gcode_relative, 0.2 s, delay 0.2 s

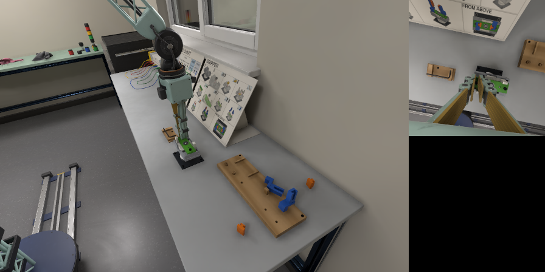R 887 -118 96, 0 1 -100, 7 -100 -1, 8. Base. Camera 696 -780 557, 32 75 -58, 89 -45 -8

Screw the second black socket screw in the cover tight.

G91 G1 X-0.8 Y-2.3 Z-0.1 A0.0 B0.1 C-13.6 S18.7
